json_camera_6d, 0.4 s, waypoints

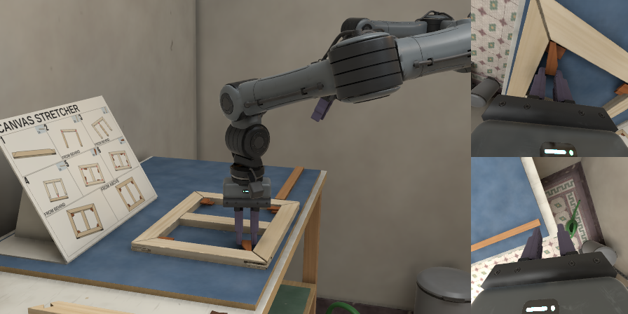R 262 -131 1687, -39 83 40, 45 -21 87, 32. L 23 165 1104, 0 97 26, -100 -1 2, 19. Base. Camera 460, 1 -97 -24
{"right": {"position": [0.262, -0.131, 1.687], "rotation": [-0.802, -0.520, 0.293, 0.452, -0.209, 0.867], "gripper": 0.032}, "left": {"position": [0.023, 0.165, 1.104], "rotation": [-0.018, 0.259, -0.966, -1.000, -0.007, 0.016], "gripper": 0.019}, "base": [0.000, 0.000, 0.000]}

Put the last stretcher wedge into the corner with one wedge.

{"right": {"position": [0.262, -0.131, 1.687], "rotation": [-0.802, -0.519, 0.294, 0.452, -0.208, 0.867], "gripper": 0.032}, "left": {"position": [0.022, 0.167, 1.102], "rotation": [-0.017, 0.259, -0.966, -1.000, -0.007, 0.016], "gripper": 0.015}, "base": [0.000, 0.000, 0.000]}
